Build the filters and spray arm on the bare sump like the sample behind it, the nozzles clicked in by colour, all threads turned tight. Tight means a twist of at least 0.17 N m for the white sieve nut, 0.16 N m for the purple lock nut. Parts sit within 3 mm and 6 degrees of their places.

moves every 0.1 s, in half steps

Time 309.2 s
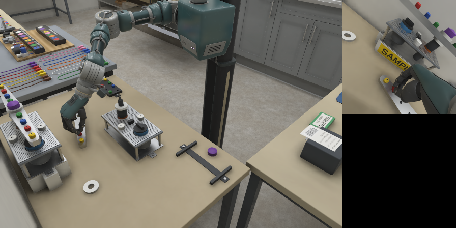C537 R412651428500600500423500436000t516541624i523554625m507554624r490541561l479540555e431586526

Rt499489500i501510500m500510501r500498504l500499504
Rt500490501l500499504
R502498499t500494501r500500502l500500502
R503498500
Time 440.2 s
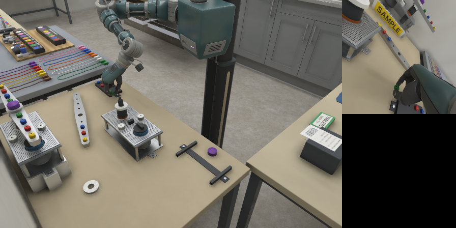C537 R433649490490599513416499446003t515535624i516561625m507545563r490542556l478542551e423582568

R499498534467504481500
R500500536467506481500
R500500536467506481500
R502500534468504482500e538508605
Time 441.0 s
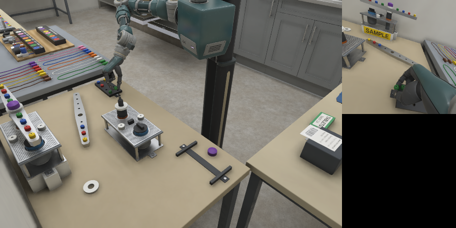C537 R433649504516593466412498452003t515535624i515561625m507545563r490542556l478542551e437588611

R502504534466506483500
R499506534466506483500
R499508534466504483500
R501512530469504487500
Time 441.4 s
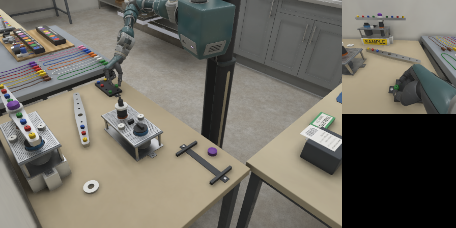C537 R433650510525579444410497456003t515535624i515561625m507545563r490542556l478542551e450589625

R502520522473504488500
R503520513483502491500
R504512505492500496500
hold
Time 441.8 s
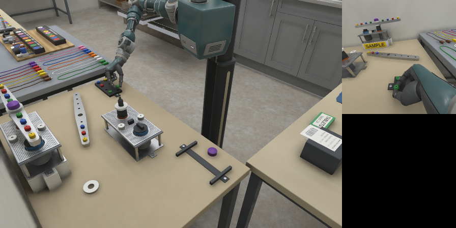C537 R433653512528571436410497457003t515535624i515561625m507545563r490542556l478542551e455590629

hold
hold
R500502497
R499504496
R500506497
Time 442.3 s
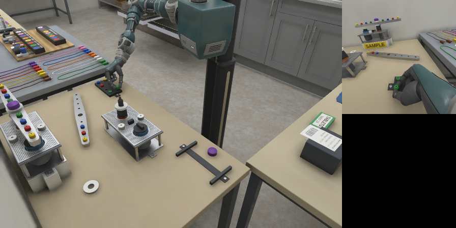C537 R433654512528571436410497457003t515535624i515561625m507545563r490542556l478542551e454590629

R502506499
R502506499
R502504499
R502504499
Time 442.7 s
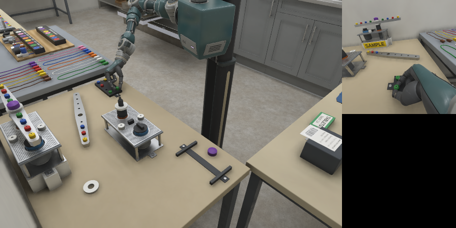C537 R433655512528572436410497457003t515535624i515561625m507545563r490542556l478542551e454591628

R503504500
hold
hold
R503502498
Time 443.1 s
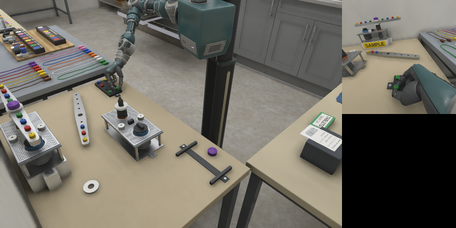C537 R433656512528571436410497457003t516535624i515561625m507545563r490542556l478542551e454591628

hold
hold
hold
R502504499
Rt499507498r500501500
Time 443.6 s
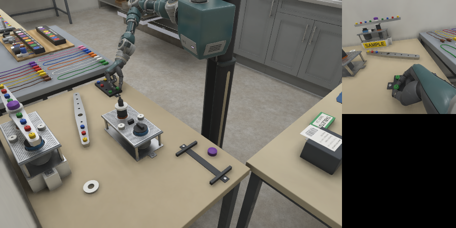C537 R433656512528571436410497457003t517535624i516561625m507545563r490542556l478542551e454591628

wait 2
Rt499503499i501496499
Rt501500500i500499500r500499500
Rt500499500i500501500
R504502499t500498500i500502500
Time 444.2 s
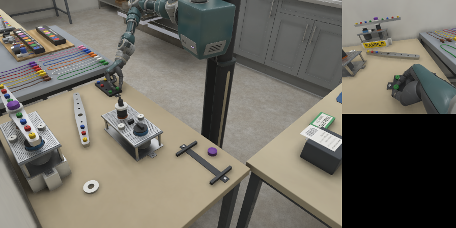C537 R432656512528571436410496457003t517535624i516561625m507545563r490542556l478542551e454591628

Rt500497500i500503500
Rt499497500i499503500
R503502498t499496500i499504500
Ri499505500
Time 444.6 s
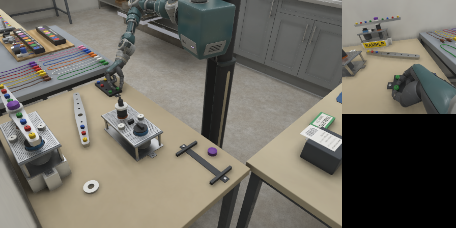C537 R433656512528571436410496457007t517531624i516563625m507545563r490541556l478542551e454591628

hold
Rt500500501i499505501
Rt500501500i499505501
R502500499
R502494499
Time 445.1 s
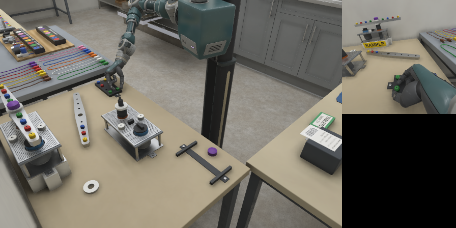C537 R433656512528571436410496457010t517531624i515566625m507545563r490541556l478542551e454591628

R502484499i499504501
R503472498t500498500i500500501m500500502r500500501l500499501
R503468500t499498500i500498500m500499505r500499504l501497503
R503474500t498497501i500497500m500500506r500501505l500499504
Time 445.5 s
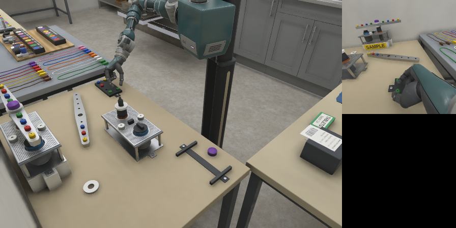C537 R433651512528572436410497457012t517529624i515568626m507544566r490541558l478540552e455589629

Rm500499504r500499506l501498504
Rt499499500l500499505
Rm499500502r500498504
Rr500500502l500500504
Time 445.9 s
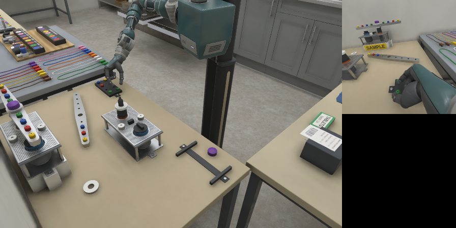C537 R433650512528572436410497457012t515528624i515567626m506544570r490540564l478539558e455589630

Rt500498500i500502500m500500502l501500502
Rt499490502i500511502m499500513
Rt499477502i504525502m499510535r500500501
Rt500467500i507529500m498538551
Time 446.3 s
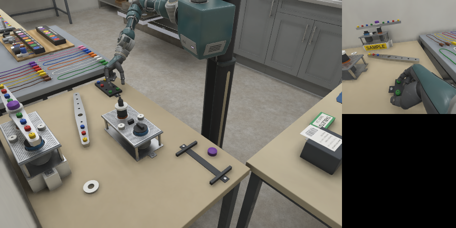C537 R433650512528572436410497457037t514513626i517585628m505546594r490540565l479539559e455589630

Rt501470497i506526497m500560541r500500501
Ri506516496m501548520r500500501
Rt500491498m501531503
hold
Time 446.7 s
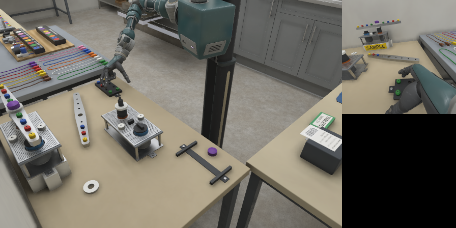C537 R433650512528572436410497457096t515488623i523602625m506603626r490540566l479539559e455589630

hold
hold
R502490499504494502500t500505502i500497500m500494500
R500482497508486504500t500511502i500492500m500488500
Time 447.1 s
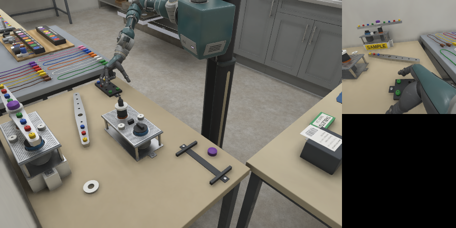C537 R433649512529573438411497454096t515490624i524598627m506603625r490540566l479539559e455588630

R499482496511476507500t500516501i500492499m501488500e485472491
R501488494513468507500t500512500m501488500e480470488
R501490494515464509500i500494499m500488500e476472483
R503492495513462510500t500504499i500489500m500488500
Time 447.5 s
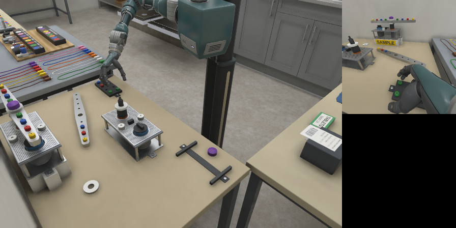C537 R432647512537580453424497435069t515504624i524590625m506587625r490540566l479539559e451583627

R503492495513462513500t500509500i500487500m500488500
R505492493513464513500t500512500i500488500m500488500
R504492492513464513500t500510500i500488500m500488500
R504492492511464514500t500510500i500488500m500489500
